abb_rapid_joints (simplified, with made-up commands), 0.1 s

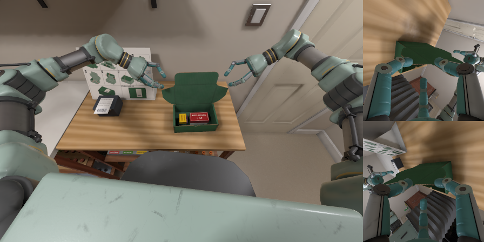R joints 87 36 -87 53 -75 100 -68, 607 -176 1075, -12 73 -67, -67 -56 -49, 54, tips 0 -35 146, 30 18 147, -30 18 146. L joints 82 52 -82 91 -78 68 -24, 556 161 1075, 11 -73 -67, 80 -34 50, 53, tips 0 35 147, 30 -17 146, -30 -18 147. Torso joints 436. Base. Head 6 56. Camera 100 9 1458, 54 6 -84, 11 -99 0
T_ROB_R: MoveAbsJ [86.6,35.7,-87.3,53.4,-75.4,99.7,-67.7], v10, fine, tool0;
T_ROB_R: g_MoveTo 53.8;
T_ROB_R: Set_thumb [0.0,-34.9,146.4];
T_ROB_R: Set_index [30.3,17.6,146.7];
T_ROB_R: Set_middle [-30.1,17.5,146.4];
T_ROB_L: MoveAbsJ [82.2,51.8,-82.2,91.2,-77.5,68.2,-23.5], v10, fine, tool0;
T_ROB_L: g_MoveTo 53.5;
T_ROB_L: Set_thumb [0.0,34.9,146.8];
T_ROB_L: Set_index [29.8,-17.1,146.5];
T_ROB_L: Set_middle [-30.3,-17.5,146.5];
Set_torso [436.0];
Set_base [0.0,0.0,0.0];
Set_head [6.2,56.5];

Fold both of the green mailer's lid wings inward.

T_ROB_R: MoveAbsJ [83.5,34.0,-85.9,56.3,-75.0,93.2,-62.6], v200, fine, tool0;
T_ROB_R: Set_index [30.4,17.6,146.4];
T_ROB_R: Set_middle [-30.1,17.1,146.3];
T_ROB_L: MoveAbsJ [79.9,47.6,-83.1,90.0,-78.9,63.7,-20.1], v200, fine, tool0;
T_ROB_L: g_MoveTo 54.0;
T_ROB_L: Set_thumb [0.0,35.1,146.8];
T_ROB_L: Set_index [30.1,-17.3,146.5];
T_ROB_L: Set_middle [-30.5,-17.8,146.6];
Set_base [-0.2,0.1,0.0];
